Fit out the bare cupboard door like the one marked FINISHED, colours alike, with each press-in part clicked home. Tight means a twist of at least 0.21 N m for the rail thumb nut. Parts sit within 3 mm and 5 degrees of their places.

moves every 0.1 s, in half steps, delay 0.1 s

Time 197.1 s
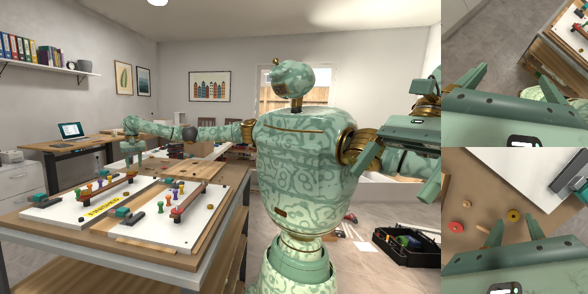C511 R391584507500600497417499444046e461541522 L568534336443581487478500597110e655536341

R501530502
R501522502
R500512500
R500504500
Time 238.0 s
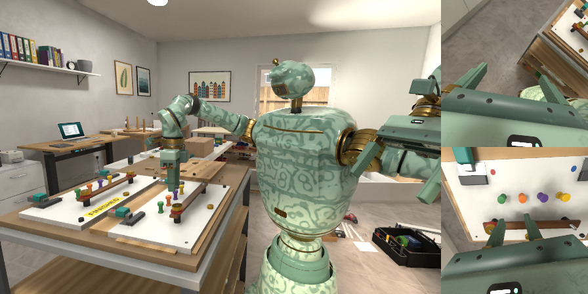C511 R463568411502600497506502600043e464502485 L568534336443581487478500597110e655537341

R464510610502482499500
R466510609501482502503
R468510608501482502500
R466510609502482499500
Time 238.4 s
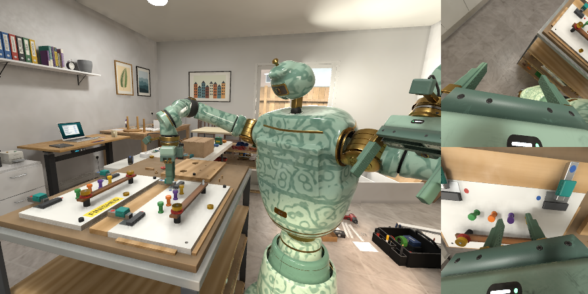C511 R455570434502600497493503600046e462506508 L568534336443581487478500597110e655537341

R465510612502482499500
R467510611502482499504
R466510609503482501500e529528587
R466510609501482502500
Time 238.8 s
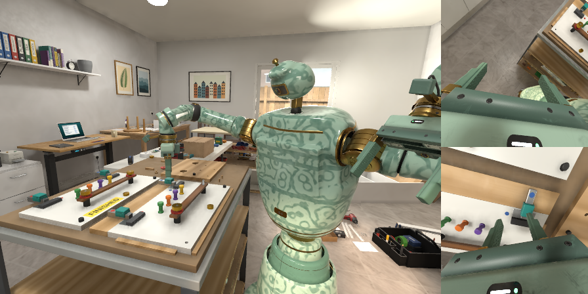C511 R447572456501600497480503598050e465513529 L568534336443581487478500597110e655537341

R464510610500482500500
R466512609502482499500
R463510609503482501500
R464510610503482501503
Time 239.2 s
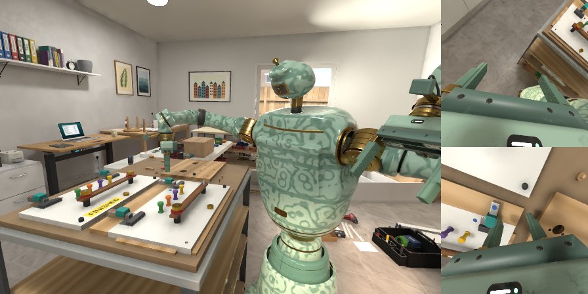C511 R439574479501600497468503595050e472521545 L568534336443581487478500597110e655536341

R465510612501482502500
R466510609500482500500
R465510608502482499500
R464512610503482501500
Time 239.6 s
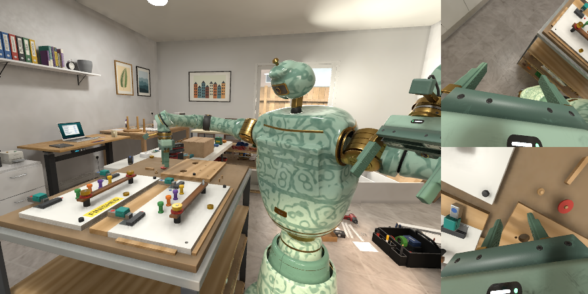C511 R431575501500600497456503590053e481528556 L568534336443581487478500597110e655536341

R466514609501482502500
R471518598501484502500
R477526576503488501500
R485522546503492501500
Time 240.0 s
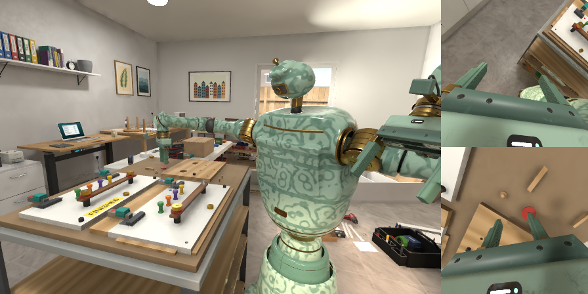C511 R424578523500600497445502584053e487532561 L568534336443581487478500597110e655536341

R493512520
R499502505
hold
hold
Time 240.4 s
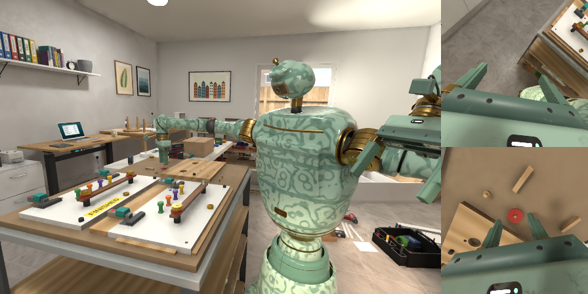C511 R422581529500600498442501582053e487533562 L568534336443581487478500597110e655536341

R501512502
R501524502
R501528502
R501526502501498502500
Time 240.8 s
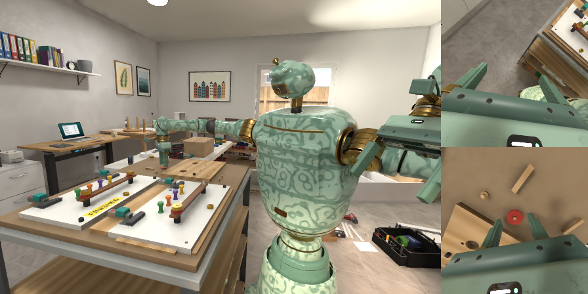C511 R422585529500600498442501582053e488533562 L568534336443581487478500597110e655536341

R500518500
R500510500500500500500
R500504500
hold
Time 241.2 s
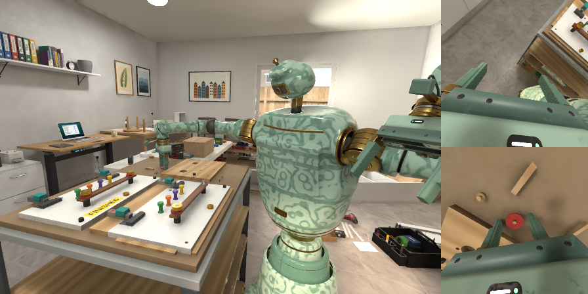C511 R422588529499600499442501581053e488534562 L568534336443581487478500597110e655536341

hold
R502500499500500500460
R500500500500500500460
R501500502500500500460
R501498502500500500490
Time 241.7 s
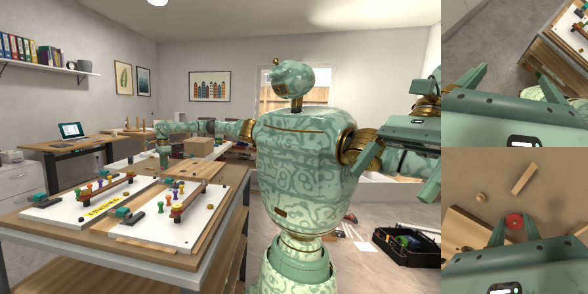C511 R422588529499600499442501581035e488534562 L568534336443581487478500597110e655536341

R500498500500500500490
R500500500500500500490
hold
hold
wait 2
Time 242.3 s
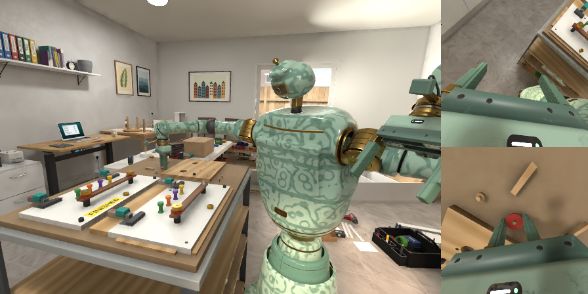C511 R422588529499600499442501581034e488534562 L568534336443581487478500597110e655536341

hold
R502470499
R502440496500496500500
R513418483500488500500
R526412464500482500500
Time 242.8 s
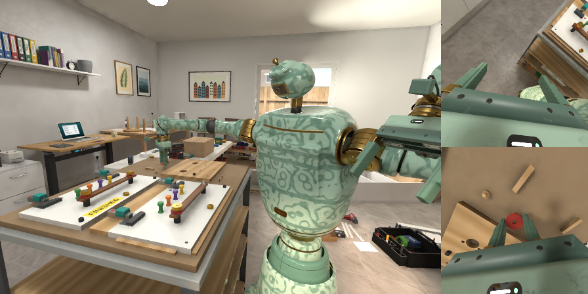C511 R422581529499600498440501580034e488533562 L568534336443581487478500597110e655536341

R541434439500480500500
R555460420500478500500
R564482410502476499500
R566492407501476497500
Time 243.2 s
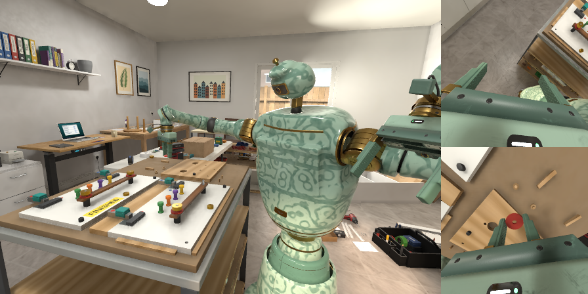C511 R432568515499600499429500570034e487532562 L568534336443581487478500597110e655536341

R566498407498478497500
R567498404497478499500
R568498406499478498500
R567498404499476498500e462476466
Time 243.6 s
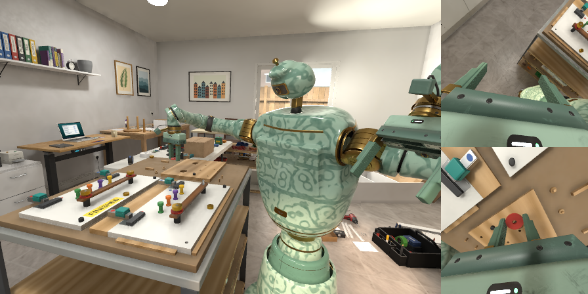C511 R446568496499600499418500558034e484529559 L568534336443581487478500597110e655536341

R568500406499476498500e462468457 Le502498499
R568498406499478498500e459466450
R568498406499478498500e455464438
R566498407499478498500
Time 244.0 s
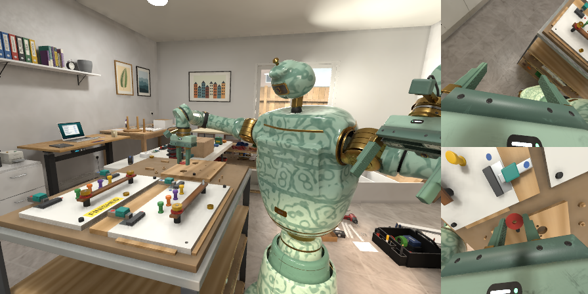C511 R460568477500600500410500544034e475523550 L568534336443581487477500597110e655536341

R566498407497478499500
R568498406497476499500
R567500404499476498500
R565504409499478498500
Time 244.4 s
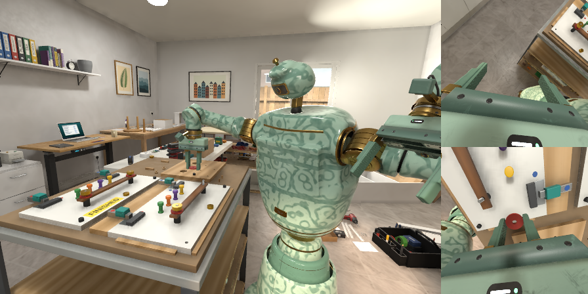C511 R474567458500600499404501528034e466516533 L568534336443581487477500597110e655536341

R554512425499482498500
R539518448497486499500
R521514472
hold
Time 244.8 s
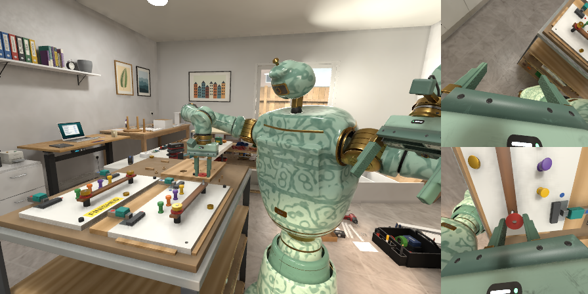C511 R484570444501600499401501516034e461512515 L568534336443581487478500597110e655536341

R502500499499500498500
hold
hold
hold
hold
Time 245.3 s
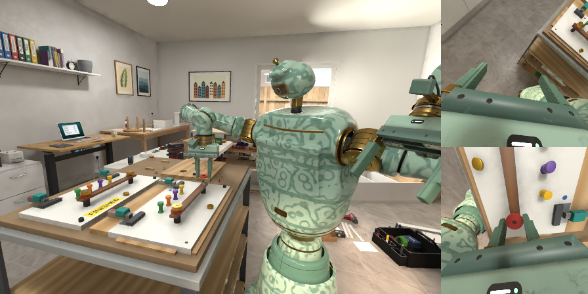C511 R484570443502600499401502516034e461513514 L568534336443581487478500597110e655536341

R499508503
R499516503503500501500
R499516503
R500512500
R500512500
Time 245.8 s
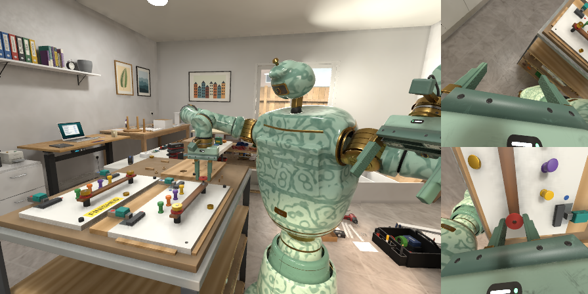C511 R484573444502600500401502516034e460514513 L568534336443581487478500597110e655536341

R500512500
hold
hold
hold
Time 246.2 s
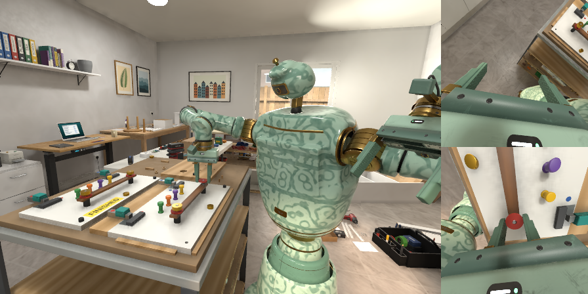C511 R484575443502600500401502516034e460515513 L568534336443581487478500597110e655536341

hold
R501510502
R503520501
R503520501
R500512500
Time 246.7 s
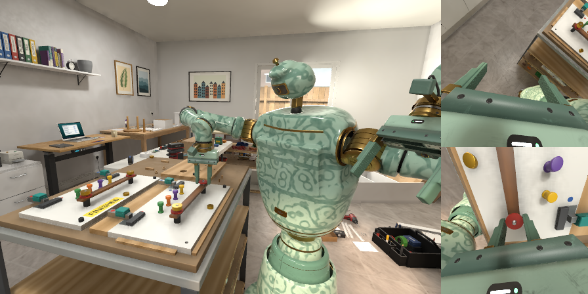C511 R484577444502600500401502516034e460516513 L568534336443581487478500597110e655536341

hold
hold
hold
R501500502500500500512
hold
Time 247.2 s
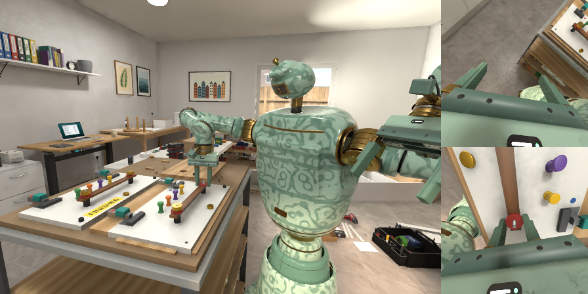C511 R484579443502600500401502516034e459517513 L568534336443581487478500597110e655536341

hold
hold
R499484503
R499456505502496499500
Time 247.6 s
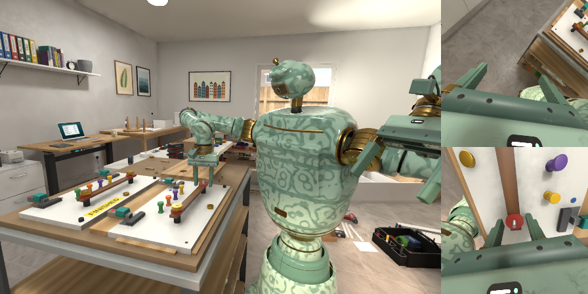C511 R484579444502600500401502516046e459517513 L568534336443581487478500597110e655536341

R488440523506494499500
R471446549509492499500
R453466575511490498500
R442488591512488497500
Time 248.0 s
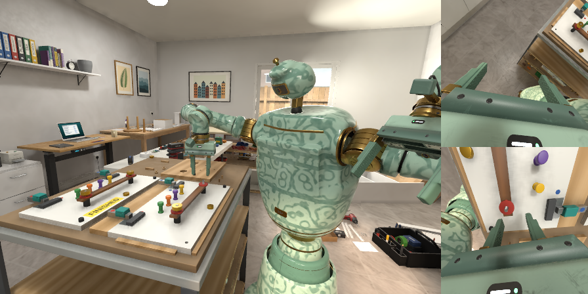C511 R480568450502600504401501512046e462512518 L568534336443581487478500597110e655536341

R439502599513488499500
R439506599513488499500
R439508599513488499500
R437510599514488501500
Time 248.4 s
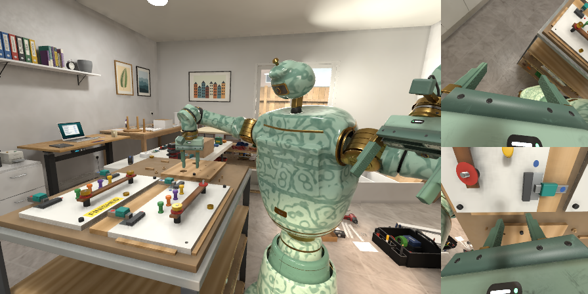C511 R467568470502599512400502503046e467517535 L568534336443581487478500597110e655536341

R437510599514488501500
R438508598514488501500
R438508600514486504500
R436508601514486504500
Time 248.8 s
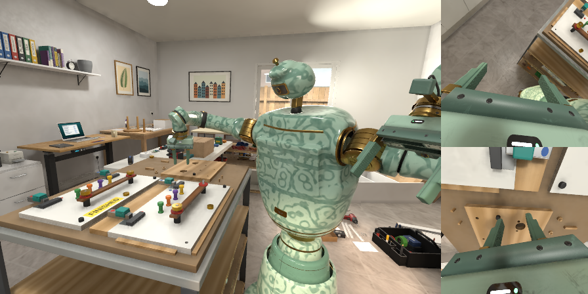C511 R453570490500598521400501494046e474523547 L568534336443581487478500597110e655536341

R436508601515488503500
R436508601515488503500
R437508599514488504500
R437508599514488504500
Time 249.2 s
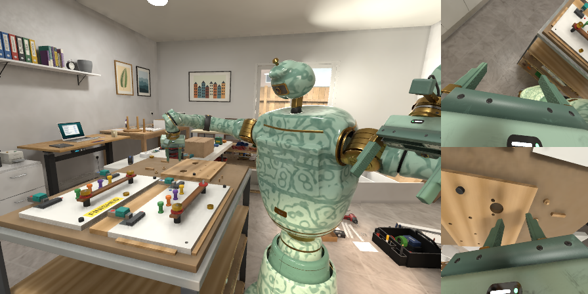C511 R439572511496596529401500485046e480528555 L568534336443581487478500597110e655536341

R435508600514488504500
R435508600514488504500
R435506600514488504500
R437506599514488504500
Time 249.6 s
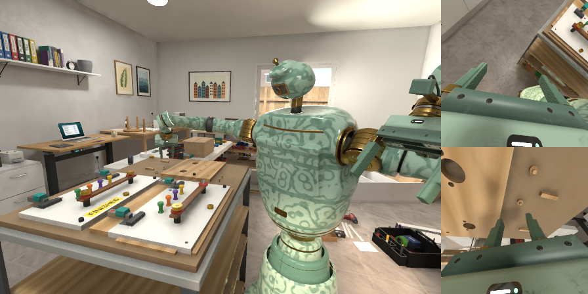C511 R426573531491593536403500477046e484531559 L568534336443581487478500597110e655536341

R435506600513486506500
R435508600513486506500
R435506600513488506500
R436506597513488506500
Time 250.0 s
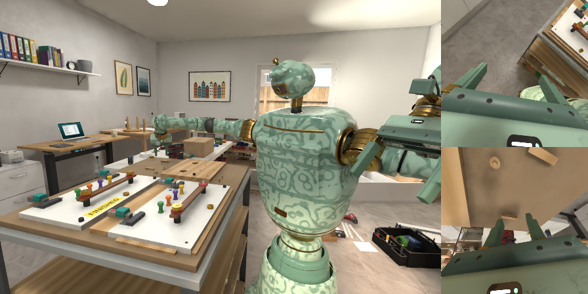C511 R412575551485589543405499468046e485532561 L568534336443581487478500597110e655536341

R436506597513486506500
R434506598513486506500
R434506598514486508500
R436508597514488508500e469490474
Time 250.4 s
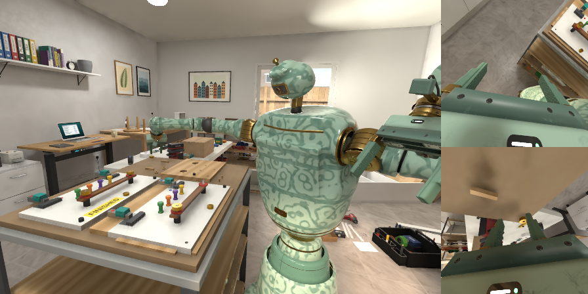C511 R398577571478585548408499460046e483531558 L568534336443581487478500597110e655536341

R443510586513488506500
R452512569511490507500
R469512543507492505500
R484506521
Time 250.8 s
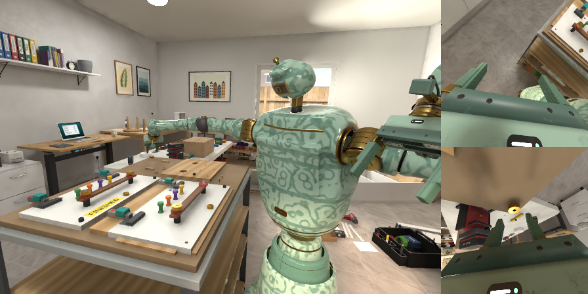C511 R387580587471580552411498454046e476530551 L568534336443581487478500597110e655536341

hold
hold
hold
hold
hold
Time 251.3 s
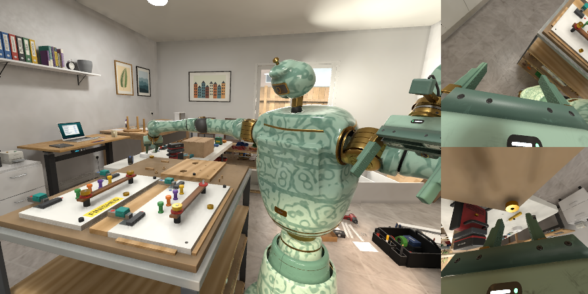C511 R386580588470580552412498452046e474530549 L568534336443581487478500597110e655536341

R501500497
hold
hold
hold
R501514502
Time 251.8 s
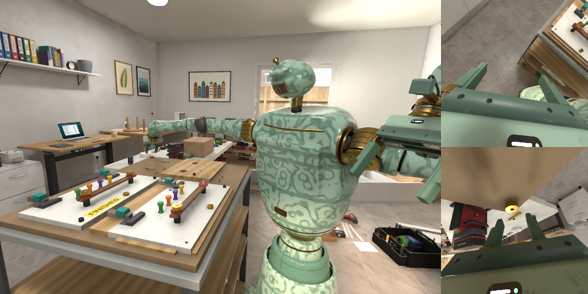C511 R386580588470579552412498452046e474530549 L568534336443581487478500597110e655536341

R503528501500498500500
R502532499
R500528500
R500520500
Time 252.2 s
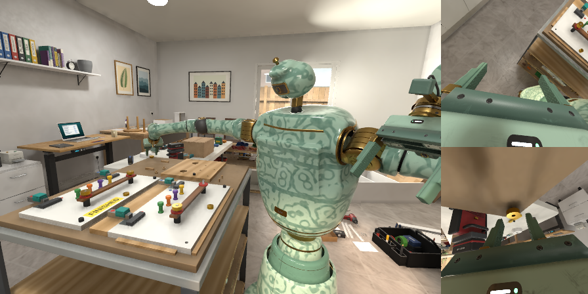C511 R386585588469579552413498452046e475532549 L568534336443581487478500597110e655536341

R500512500
hold
hold
hold
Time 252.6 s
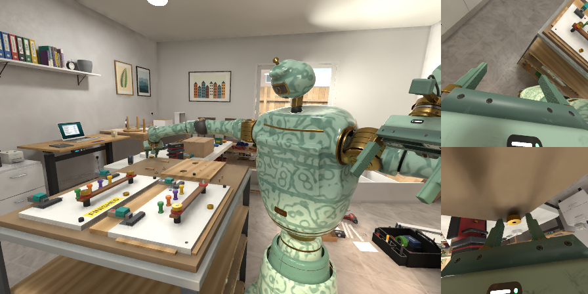C511 R386588588469579552413498452046e474533549 L568534336443581487478500597110e655536341

R501500502500500500460
R501500502500500500460
R500500500500500500471
hold
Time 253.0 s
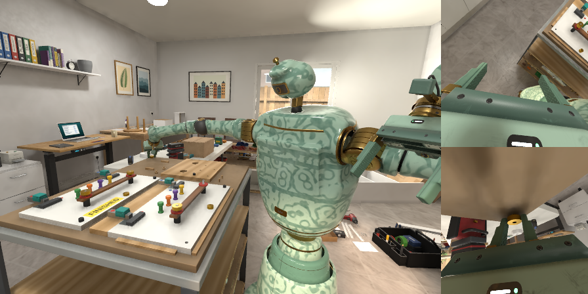C511 R386588588469579552413498452029e474533549 L568534336443581487478500597110e655536341

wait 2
R503472498
R505442493500498500500
R517422477
R528418456500498500500
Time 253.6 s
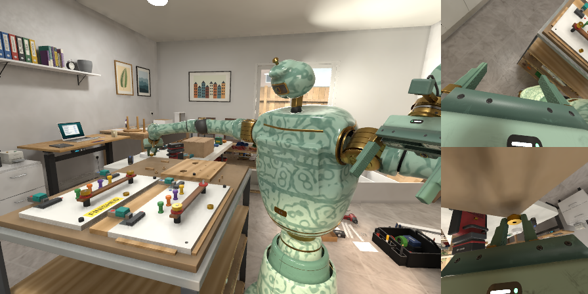C511 R386583587469580552413498451029e475531551 L568534336443581487478500597110e655536341

R542434437
R552456422500498500500
R558478412
R560490408e526516522
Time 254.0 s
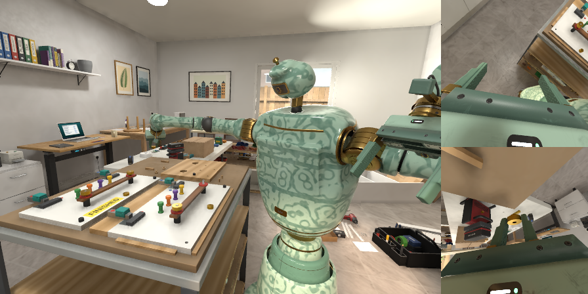C511 R394569575467579552414498449029e484530559 L568534336443581487478500597110e655536341

R562498407501498497500e521516513
R562500407e514510508
R562498407e506502503
R564498406499500498500
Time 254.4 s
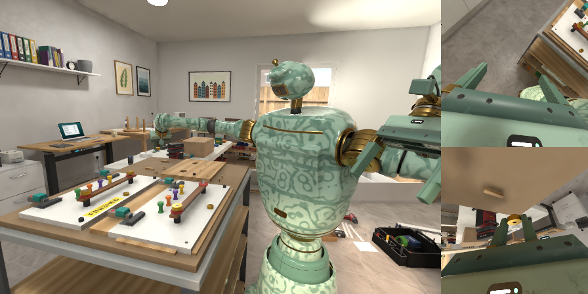C511 R407567556467579552415498448029e489533563 L568534336443581487478500597110e655537341

R563500404499498498500
R561500405
R562500407499498498500
R562500407
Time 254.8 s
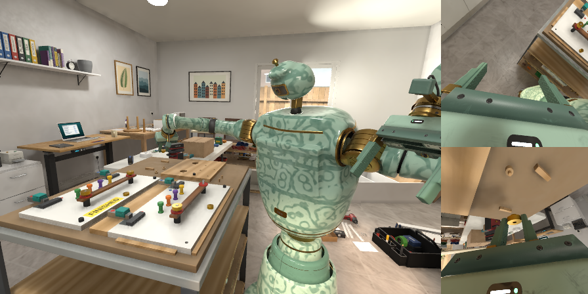C511 R420567537467579551415498447029e488533562 L568534336443581487478500597110e655537341

R561500405
R561500405499498498500e459474461 Le502500499
R563502404
R564500403498498497500
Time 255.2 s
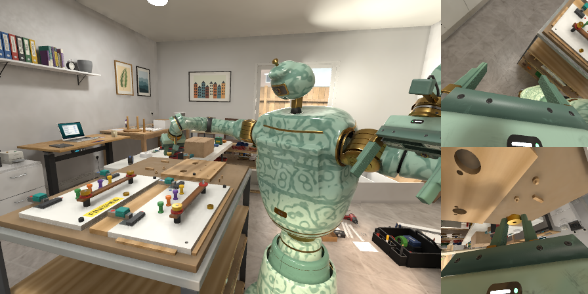C511 R433567518466579551416499446029e481530557 L568534336443581487477500597110e655537341

R564502406
R563498409501500497500e458408423 Le502500499
R563496409e462402409
R561494410500498500500e467420403
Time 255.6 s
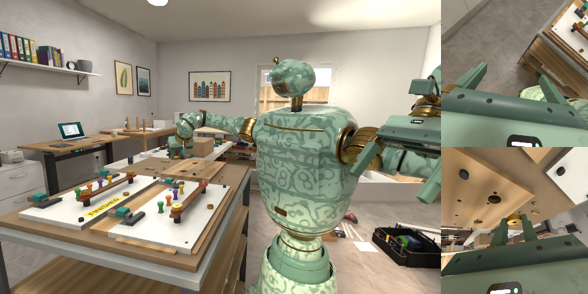C511 R447567498466579551416500445029e472517543 L568534336443581487477500597110e655537341

R564498406
R564498406
R564500408498500497500
R564500406498498497500
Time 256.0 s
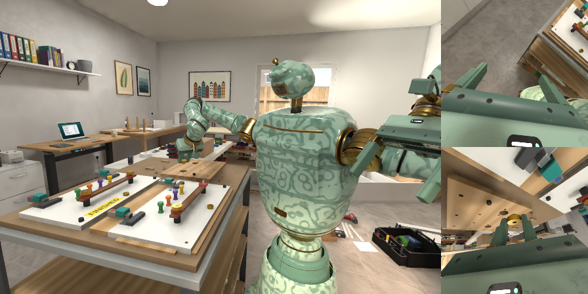C511 R460566479465579551417500444029e466502521 L568534336443581487477500597110e654537341

R562500407499498498500e499472383
R563500409e507480383
R564502408499498498500e516486383
R561504410e522490390 Le502498503
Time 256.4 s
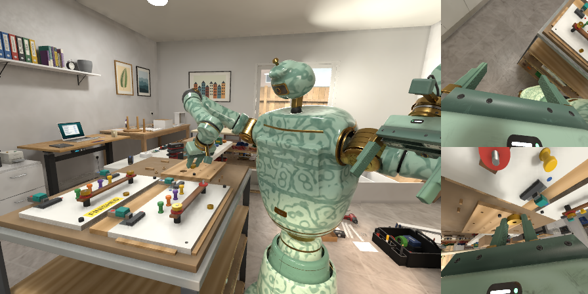C511 R473566460465579550418500443029e466496496 L568534336443581487477500597110e654537341

R550512427e520500410
R537518449499500498500e511512436
R520514475e506508466
R508506491e502504487
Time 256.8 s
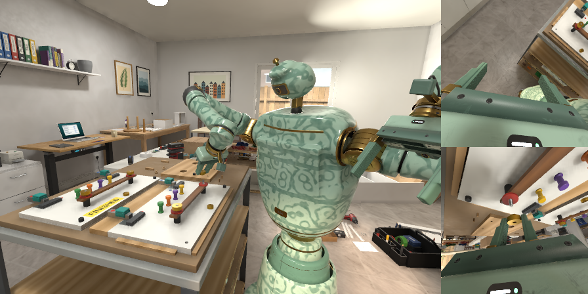C511 R484568445465580549419501442029e470495478 L568534336443581487478500597110e655536341

R502500499
hold
R500502500
R499508503
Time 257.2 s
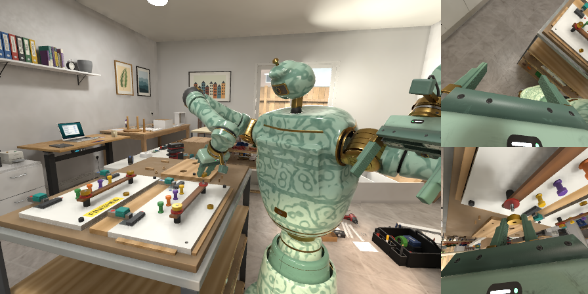C511 R485568444466580549419501442029e470496476 L568534336443581487478500597110e655536341

R500514504501500502500
R500516504
R501514502
R500510500
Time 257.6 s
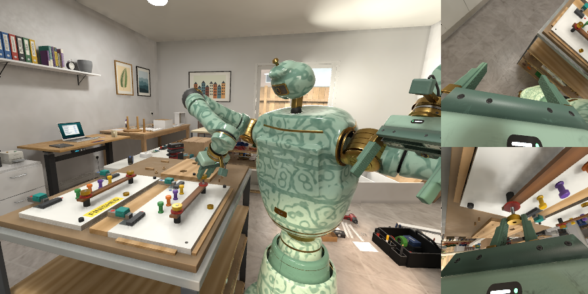C511 R484571444465580550419501442029e470497475 L568534336443581487478500597110e655536341

R500510500
hold
hold
hold
